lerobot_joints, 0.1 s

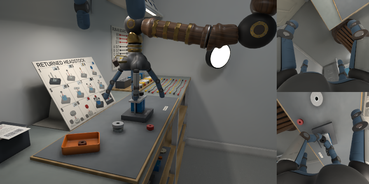R joints 5 2 8 99 0 -100 63, 540 -342 123, 0 0 -100, 25 -97 0, 17, tips 0 -18 178, 119 0 176, 1 18 178, -116 0 177. L joints -66 62 96 120 -63 -99 37, 559 205 368, 0 0 -100, 0 -100 0, 195, tips 0 110 179, 110 0 179, 0 -110 179, -110 0 179. Torso joints 681. Base. Camera 412 435 322, 14 -96 -23, -99 -15 0
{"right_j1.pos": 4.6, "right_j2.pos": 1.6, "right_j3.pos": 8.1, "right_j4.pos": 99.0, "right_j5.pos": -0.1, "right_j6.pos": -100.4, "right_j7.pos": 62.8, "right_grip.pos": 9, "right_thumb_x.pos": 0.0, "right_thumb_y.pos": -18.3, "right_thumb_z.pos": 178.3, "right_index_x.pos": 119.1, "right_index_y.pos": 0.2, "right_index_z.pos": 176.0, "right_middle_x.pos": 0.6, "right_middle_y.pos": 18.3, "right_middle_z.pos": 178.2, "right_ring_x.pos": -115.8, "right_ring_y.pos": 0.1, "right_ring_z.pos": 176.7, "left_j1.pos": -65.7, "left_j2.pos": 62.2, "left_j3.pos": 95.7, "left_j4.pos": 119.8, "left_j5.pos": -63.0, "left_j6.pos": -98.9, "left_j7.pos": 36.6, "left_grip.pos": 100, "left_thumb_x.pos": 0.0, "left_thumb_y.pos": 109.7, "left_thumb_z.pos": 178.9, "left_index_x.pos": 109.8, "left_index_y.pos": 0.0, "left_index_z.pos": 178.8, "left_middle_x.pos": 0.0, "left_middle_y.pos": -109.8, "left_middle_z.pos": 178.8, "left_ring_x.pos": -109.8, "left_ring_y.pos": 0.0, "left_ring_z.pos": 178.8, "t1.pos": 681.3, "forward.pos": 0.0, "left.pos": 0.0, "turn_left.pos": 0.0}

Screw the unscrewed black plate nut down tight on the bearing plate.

{"right_j1.pos": 4.6, "right_j2.pos": 1.6, "right_j3.pos": 8.1, "right_j4.pos": 99.1, "right_j5.pos": 0.0, "right_j6.pos": -100.6, "right_j7.pos": 62.6, "right_grip.pos": 1, "right_thumb_x.pos": 0.0, "right_thumb_y.pos": -11.0, "right_thumb_z.pos": 174.9, "right_index_x.pos": 118.3, "right_index_y.pos": 0.2, "right_index_z.pos": 176.4, "right_middle_x.pos": -0.3, "right_middle_y.pos": 7.8, "right_middle_z.pos": 172.8, "right_ring_x.pos": -115.2, "right_ring_y.pos": 0.1, "right_ring_z.pos": 177.0, "left_j1.pos": -65.7, "left_j2.pos": 62.2, "left_j3.pos": 95.7, "left_j4.pos": 119.9, "left_j5.pos": -63.0, "left_j6.pos": -98.9, "left_j7.pos": 36.6, "left_grip.pos": 100, "left_thumb_x.pos": 0.0, "left_thumb_y.pos": 109.7, "left_thumb_z.pos": 178.9, "left_index_x.pos": 109.8, "left_index_y.pos": 0.0, "left_index_z.pos": 178.8, "left_middle_x.pos": 0.0, "left_middle_y.pos": -109.8, "left_middle_z.pos": 178.8, "left_ring_x.pos": -109.8, "left_ring_y.pos": 0.0, "left_ring_z.pos": 178.8, "t1.pos": 681.3, "forward.pos": -0.1, "left.pos": 0.0, "turn_left.pos": 0.0}
